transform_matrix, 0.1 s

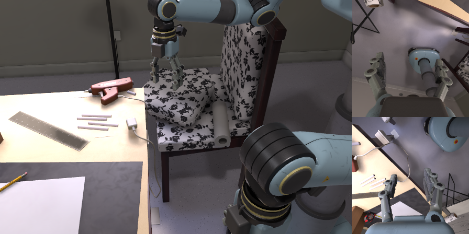R 409 -344 913, 1 10 -99, -61 79 7, 62. L 501 241 974, 0 0 -100, 0 -100 0, 104. Camera 715 440 1495, -30 -70 -65, -92 39 1
right matrix: -0.791 -0.612 0.010 0.409 -0.608 0.787 0.102 -0.344 -0.070 0.074 -0.995 0.913; gripper: 0.062
left matrix: 1.000 -0.001 0.000 0.501 -0.001 -1.000 0.001 0.241 0.000 -0.001 -1.000 0.974; gripper: 0.104

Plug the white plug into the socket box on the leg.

right matrix: -0.582 -0.813 0.015 0.453 -0.805 0.579 0.127 -0.348 -0.112 0.062 -0.992 0.892; gripper: 0.057
left matrix: 1.000 0.000 0.000 0.501 0.000 -1.000 0.000 0.241 0.000 0.000 -1.000 0.974
